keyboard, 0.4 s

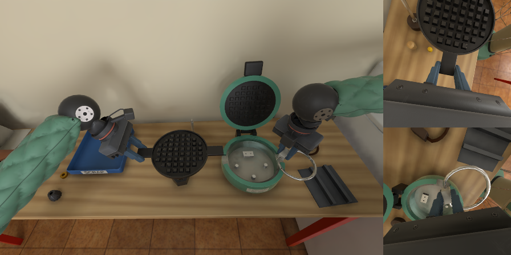R 263 490 310, 0 100 -1, 58 -1 -82, 19. L -196 457 310, 47 88 -1, -1 0 -100, 32. Camera 601, -6 74 67, 100 7 0

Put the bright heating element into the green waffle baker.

R> a40 f1 w26 e16 x19 L> x10
